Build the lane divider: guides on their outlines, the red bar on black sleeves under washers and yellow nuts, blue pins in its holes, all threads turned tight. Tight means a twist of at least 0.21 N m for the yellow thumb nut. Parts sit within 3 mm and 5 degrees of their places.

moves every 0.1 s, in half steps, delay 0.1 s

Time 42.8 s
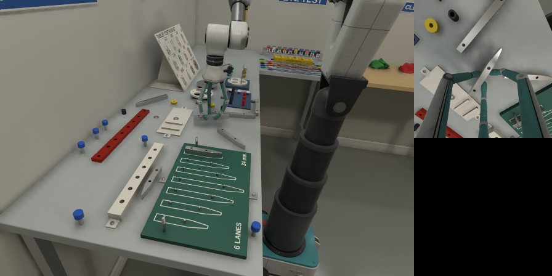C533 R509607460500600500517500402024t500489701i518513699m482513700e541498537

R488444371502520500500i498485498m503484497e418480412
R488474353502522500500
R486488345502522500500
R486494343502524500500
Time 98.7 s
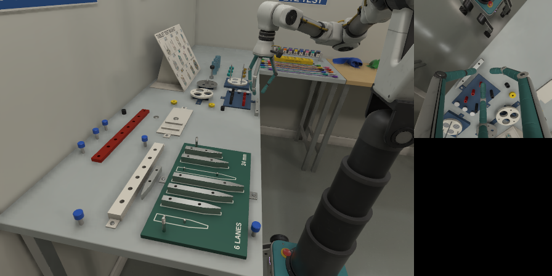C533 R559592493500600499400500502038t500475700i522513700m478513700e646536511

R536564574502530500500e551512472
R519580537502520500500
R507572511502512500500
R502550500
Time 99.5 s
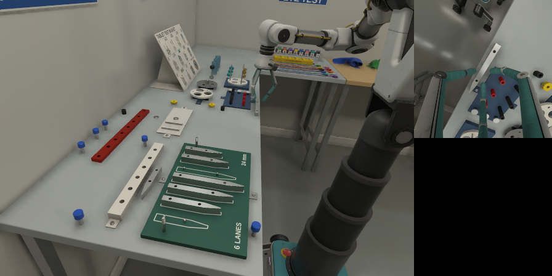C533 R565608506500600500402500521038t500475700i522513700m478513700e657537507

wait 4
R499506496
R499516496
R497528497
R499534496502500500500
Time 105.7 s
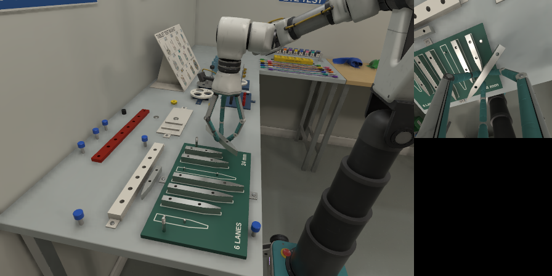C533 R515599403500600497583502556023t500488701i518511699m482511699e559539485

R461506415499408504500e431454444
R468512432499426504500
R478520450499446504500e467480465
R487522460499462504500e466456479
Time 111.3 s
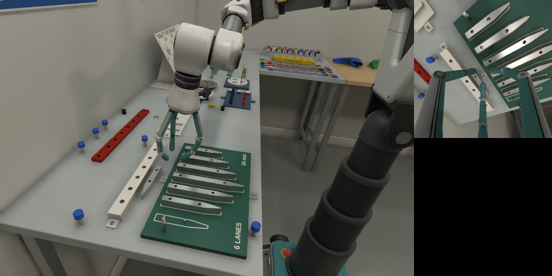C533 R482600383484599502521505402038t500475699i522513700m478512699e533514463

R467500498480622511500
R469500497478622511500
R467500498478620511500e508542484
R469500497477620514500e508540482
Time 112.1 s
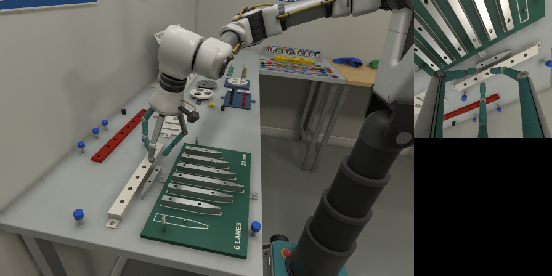C533 R469601383476597505407478471038t500475699i522513700m478512699e536528456

R481512498485564508500
R487514497489544507500
R491510498
R498504499499510502500
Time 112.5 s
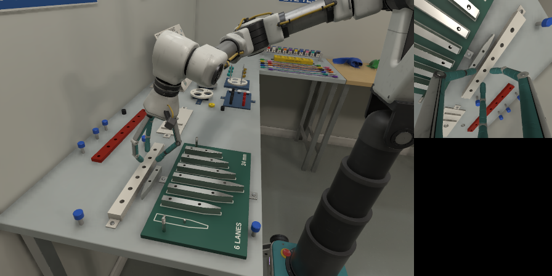C533 R465603383474596506405473516038t500475699i522513700m478512699e538534453

hold
hold
hold
hold
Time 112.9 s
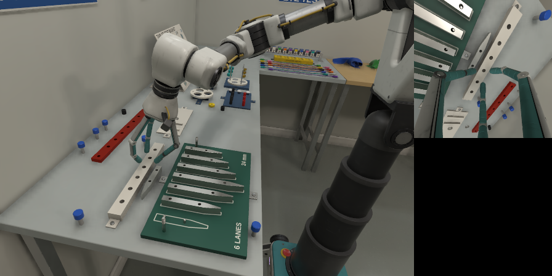C533 R465604383473596506406472521038t500475699i522513700m478512699e538535452

hold
R501506498
R501516498
R503528497
R501532498
R501528498
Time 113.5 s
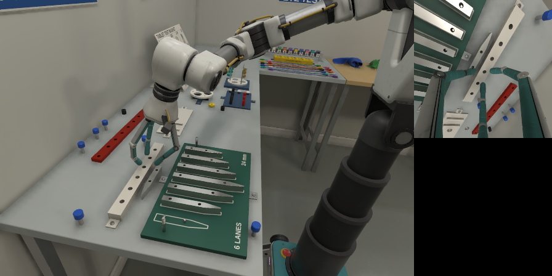C533 R465607383473596506406473521038t500475699i522513700m478512699e539536452

R501520498
hold
hold
hold
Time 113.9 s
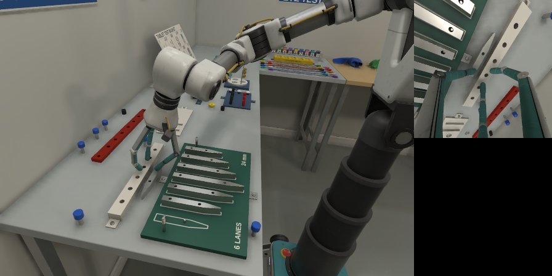C533 R465611383473596506406472521037t500475699i522513700m478512699e540538451

hold
Rt500499501
hold
Rt500498501
R502502500
R503502505
R506500517
R508500535
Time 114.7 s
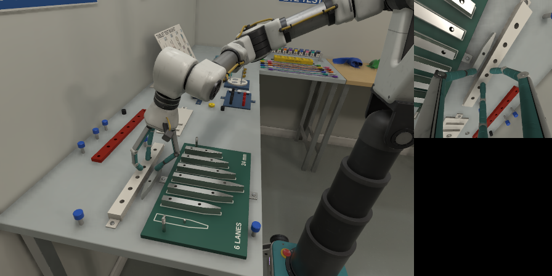C533 R465611383473596506406473521037t500476699i522513700m478512699e540538451

R512500551t500497501
R517500562
R517500566
R518502568
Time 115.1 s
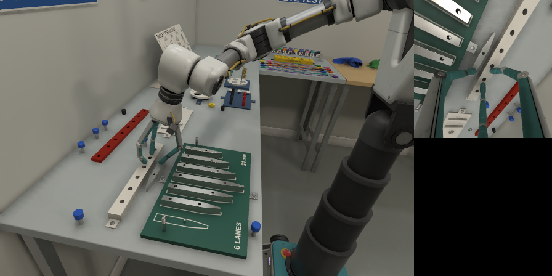C533 R467611392473596506406472521038t500475700i522513700m478512699e542539458

R518502568
R518502570t500498500
R518502570
R518502570
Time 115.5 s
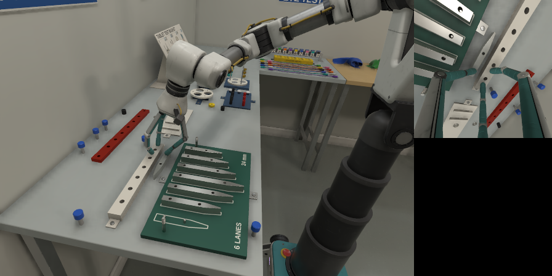C533 R469611403473596506406472521037t500475699i522513700m478512699e547539468

R518502568
R518500568
R518502570t500497501
R518502570
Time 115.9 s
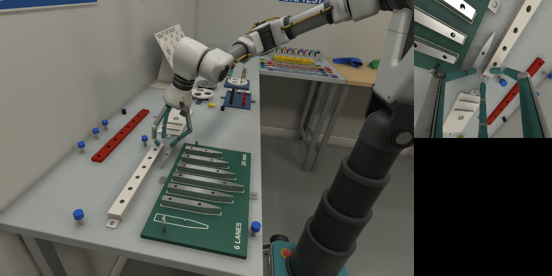C533 R472611415473596506406472521038t500475699i522513700m478512699e552539478

R520502567
R518502558
R512502544
R508502527
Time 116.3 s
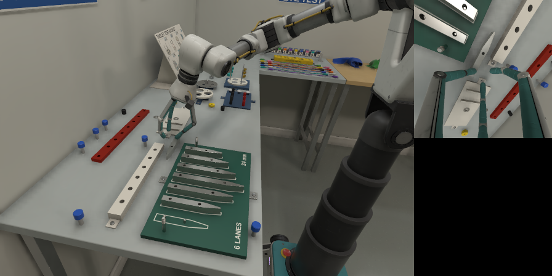C533 R475611426473596506406472521038t500475699i522513700m478512699e558538486

hold
hold
hold
hold
R499486496498500492500t500501501i497498500m502499500
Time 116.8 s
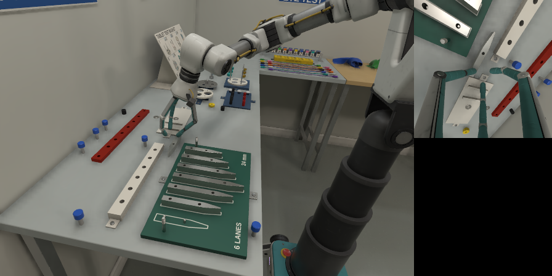C533 R475611429473596506406473521038t500475699i522513700m478512699e560537488

R500474492495500481500t500505499i493496498m507496498
R502466475492502467500t500514496i483490495m517490495
R508472457490502459500t500501500i501500501m499501501
R510486455492500465500i506503502m494504502
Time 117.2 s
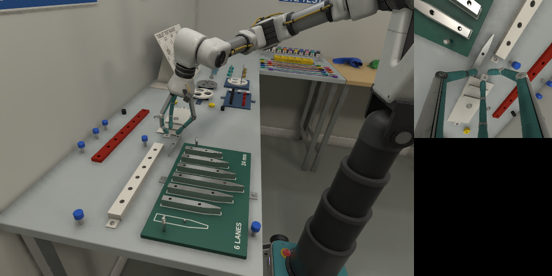C533 R476608428483598504404483522021t500481698i514508697m486508697e556535486

R509502467495500477500t500493502
R507506484
hold
hold
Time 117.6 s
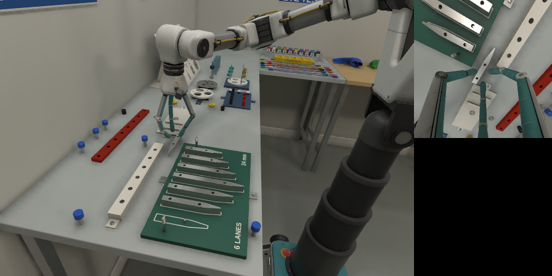C533 R478608422500600500403500522032t500477700i520511699m481511699e550534479

R501498498
hold
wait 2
R501506498
R501516496500498500500
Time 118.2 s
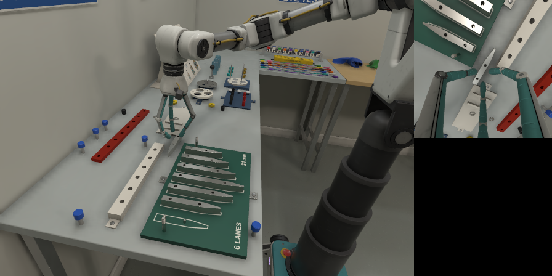C533 R478608422500600500403500522033t500477700i520511699m480511699e550534479

R501526496
R501532498500498500500
R501528498
R501522498
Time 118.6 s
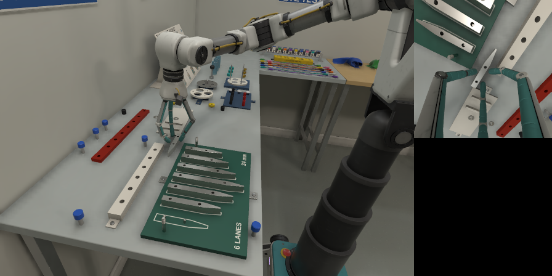C533 R478613421500600500402500521033t500477700i520511699m480511699e550535478

hold
hold
hold
hold
Rt500509501i497499500m502498500
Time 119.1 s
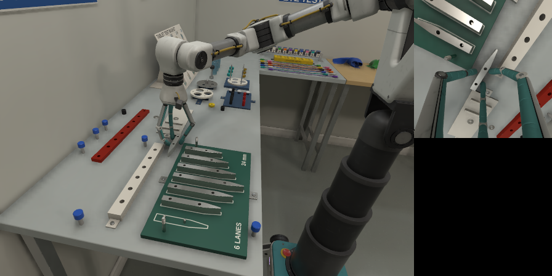C533 R478615421500600500402500521033t500477700i520511699m480511699e551537477

hold
Rt500510500i498499500m502499500
Rt500512499
Rt500513498m502499500
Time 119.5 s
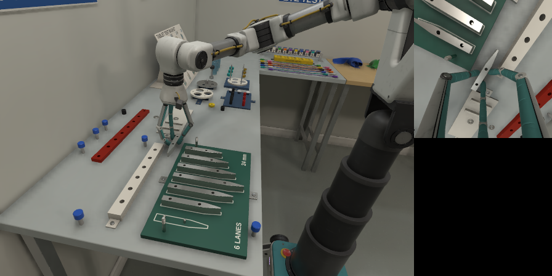C533 R478615421500600500402500521025t500485701i518511700m482511699e551537477

Rt500514497i499497499m502496500
Rt500517495i499494499m502493500
Rt500519494i498490499m503489499
Rt500520492i497487498m503485498
Ri497483497m503482496
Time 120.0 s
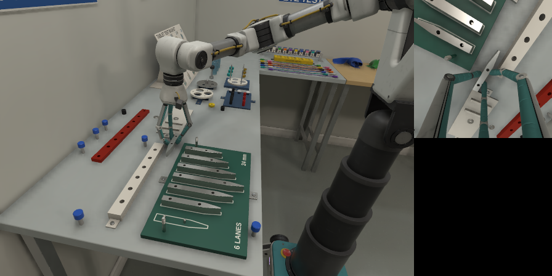C533 R478615421500600500402500521024t500490701i518514700m482514701e551537477

hold
hold
hold
R503480495
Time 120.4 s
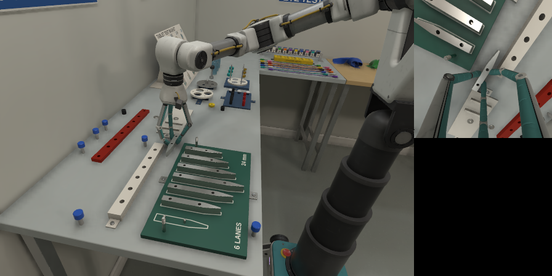C533 R478615421500600500402500521023t500489701i518512700m482512700e551537477

R505462486500496500500
R505438460500480500500e480472494
R509428426500460500500e466466477
R513440390502440500500e454472453
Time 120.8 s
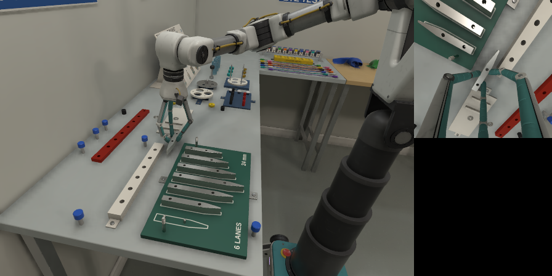C533 R479610419500600500402500518023t500488701i518512700m482512700e550535477

R516464369502428500500e451484431
R520482356502422500500e450488417
R519492354502420500500e452486409
R519494354502418500500
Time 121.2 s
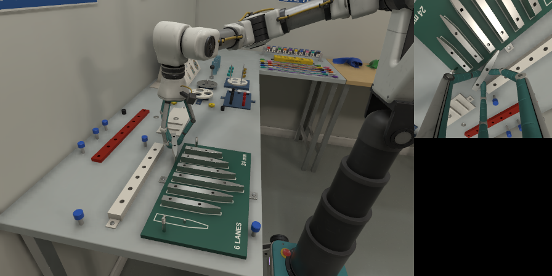C533 R481603399500600501403500478023t500488701i518512700m482512700e541531467

R520496356501418498500
R518496356501418498500
R519498354501418498500
R519498354501418498500
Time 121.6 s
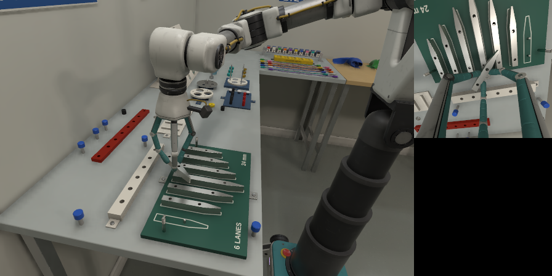C533 R484603373501600502425502433023t500488701i518512700m482512700e534528448

R518498358501422498500
R518506375500430498500
R515516396500444500500e498488404
R510522430500462500500
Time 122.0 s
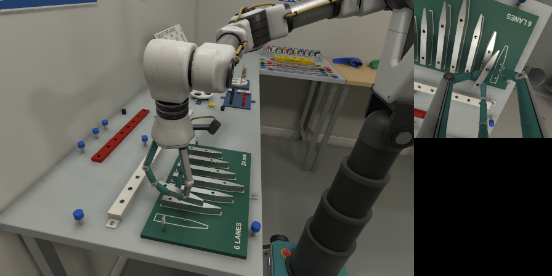C533 R487603349502600504465504407023t500488701i518512700m482512700e531526426

R505522460500478500500
R503516485
R503506495
hold
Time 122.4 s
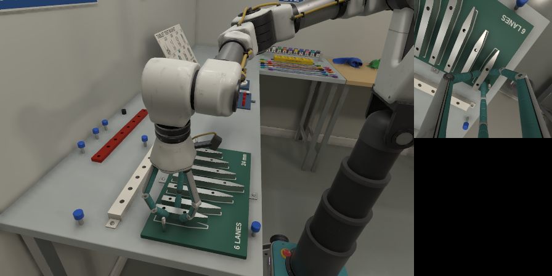C533 R488607339501600504482505402023t500488701i518512700m482512700e532525417

hold
hold
hold
hold
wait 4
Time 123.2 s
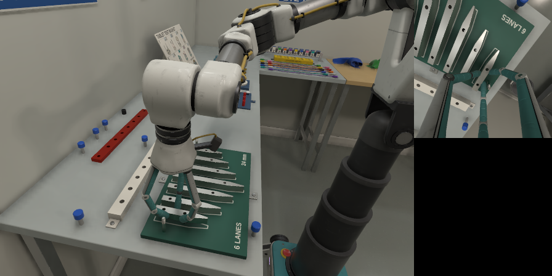C533 R488608339501600504482504402023t500488701i518512700m482512700e532525417

R502498501
R503502503
R501506506
R503508503
R502508501
R502508500
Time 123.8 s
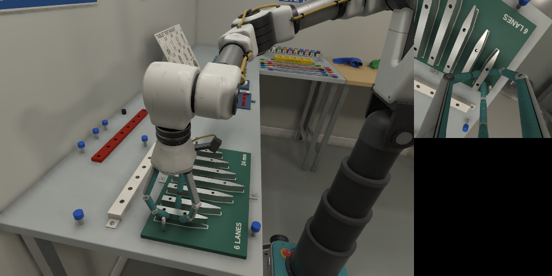C533 R488609340501600504482504402023t500488701i518512700m482512700e532526418

R502508500
R502510500t500509496i499497499m501497499
R502508500t500514495i499496499m501496499
Rt500518493i498494499m501494499
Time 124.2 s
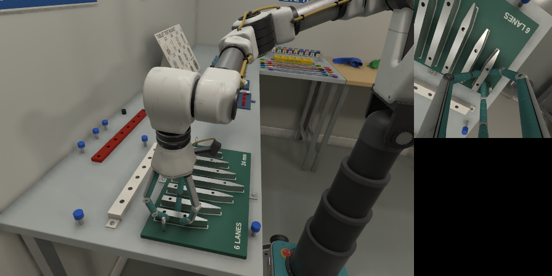C533 R488611340501600504482504402023t500488701i518512700m482512700e532527417

Rt500520492i498490498m502490498
Rt500520492i498486497m502486497
Ri497483497m503483497
hold
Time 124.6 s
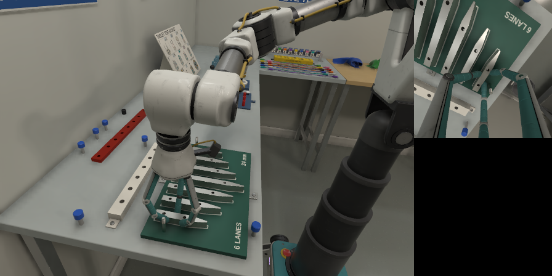C533 R488612340501600504482504402023t500490700i518514700m482514700e532528417

Rt500491499i512507500m488508500
Rt500494498i511508500m489509500
Rt500494497i510509500m489510500
R502498500t500494500i509506500m493505500
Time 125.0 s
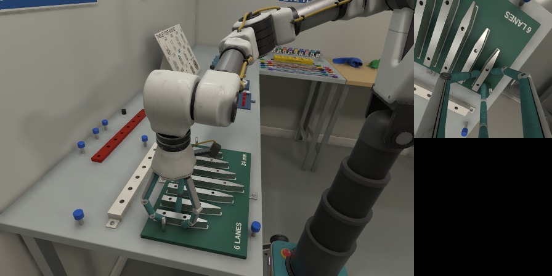C533 R488612340501600504482504402039t500484699i526517700m474518700e532528417

R502500500t500498501i504500500m497499500
Rt500500502i502497500m499496500
Rt500502501i499497500
Ri499498500
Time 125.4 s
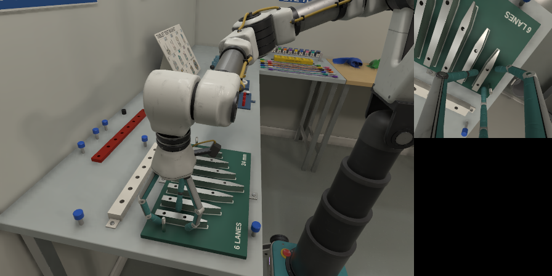C533 R488612340501600504482504402050t500481699i532520700m468520700e532528417

Rt500501500
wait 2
R503480503t500496500i495497500m505497500
R505460511i490494500m510494500
R512438540t500497500i489494500m510493500
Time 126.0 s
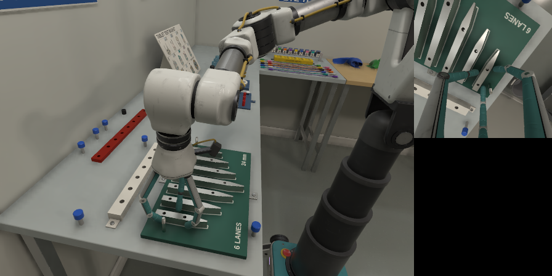C533 R489610340501600504482504402045t500480700i529517700m472517700e532527417

R519432574t500503499i497498499m503498499
R528448609500502498500t500513496i487492495m513492495e494484625
R532468628t500501500i499499500m501499500e506490640
R537486639500502498500t500505499i489494498m511494498
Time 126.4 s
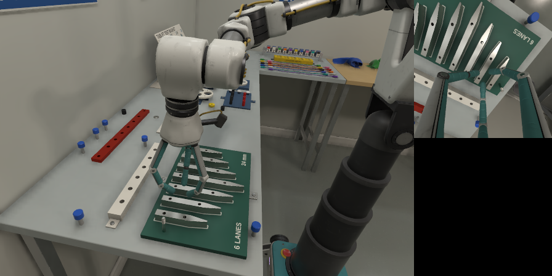C533 R491601354501600504481504402020t500487697i516509697m484509697e530524432

R537494641t500492503i504502503m496502503
R537498639500500500500t500494501
R537498639500500500500i505503502m495503502
R536498637500502500500t500498500
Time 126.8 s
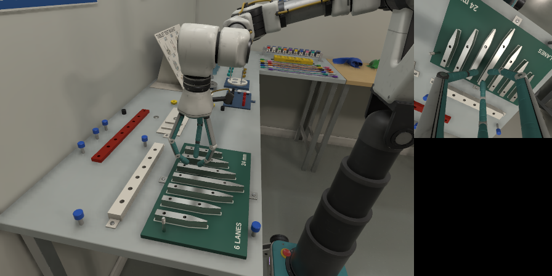C533 R497600379501600503481503402028t500479699i518510700m482510700e535524457

R536498637e562486625
R534498638500502498500
R535498640
R535498640
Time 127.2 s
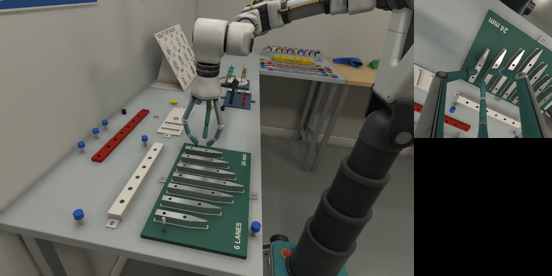C533 R503600404501600502480502402030t500478699i518511700m482510700e546523480

R536498637500502500500
R536498637
R537498639
R535498640e604466584
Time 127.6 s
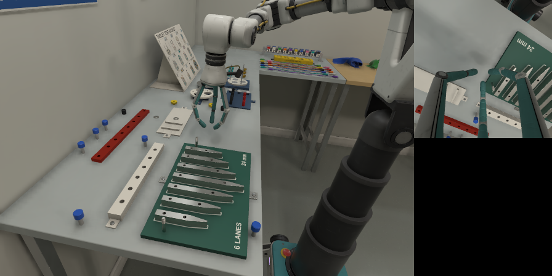C533 R509600429501600501479501402030t500478699i518511700m482510700e561520499

R535498640500502500500e606462576
R534496638e606460568
R536498637
R536498637500500500500
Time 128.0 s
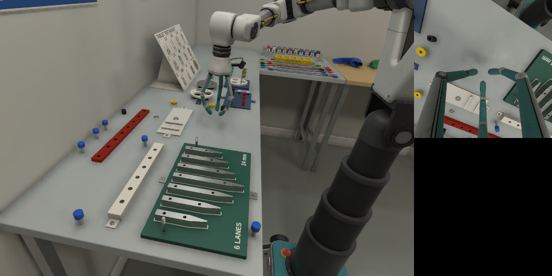C533 R515600455500600501478501402030t500478699i518511700m482510700e580514513

R536498637
R535498640500502500500
R533502634
R529518616
